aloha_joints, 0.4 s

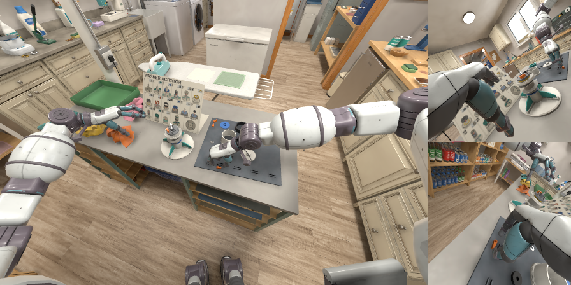R joints 95 51 -115 119 64 -28 4, 505 -73 51, 0 0 -100, 30 95 0, 21, tips 21 29 153, 23 87 155, 9 54 93. L joints 40 46 -14 79 117 -69 -75, 717 345 174, 22 -55 -80, -31 74 -60, 119, tips 21 14 152, 30 -130 154, 6 -130 154. Torso joints 532. Base. Head -6 52. Camera 149 -8 701, 61 -7 -79, -11 -99 0
[0.699, 0.800, -0.247, 1.381, 2.040, -1.207, -1.306, 1.00, 0.021, 0.014, 0.152, 0.030, -0.130, 0.154, 0.006, -0.130, 0.154, 1.661, 0.883, -2.015, 2.073, 1.113, -0.490, 0.075, 0.18, 0.021, 0.029, 0.153, 0.023, 0.087, 0.155, 0.009, 0.054, 0.093, 0.532, 0.000, 0.000, 0.000, -0.109, 0.913]

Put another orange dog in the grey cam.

[0.700, 0.800, -0.247, 1.382, 2.041, -1.207, -1.305, 1.00, 0.021, 0.014, 0.152, 0.030, -0.130, 0.154, 0.006, -0.130, 0.154, 1.636, 0.870, -2.028, 2.046, 1.077, -0.463, 0.088, 0.17, 0.021, 0.030, 0.153, 0.023, 0.087, 0.154, 0.009, 0.054, 0.092, 0.531, 0.000, 0.000, 0.000, -0.109, 0.913]
